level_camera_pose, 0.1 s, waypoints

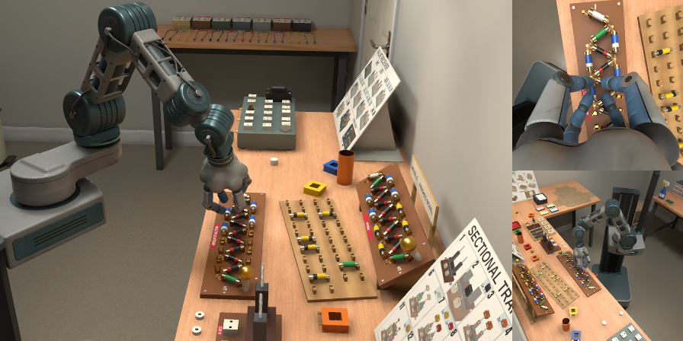R -57 706 1272, 10 92 38, 61 24 -75, 26, tips 0 -22 158, 21 0 158, 0 23 159, -23 0 158. Base. Camera 794, 1 44 90, 100 -1 0
R486677568510592538561524425026t500500500i500500500m500500500r500500500 B500500500

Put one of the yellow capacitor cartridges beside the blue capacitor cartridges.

R499670573537592512529501404032t500497500i504500500m500502499r498500499
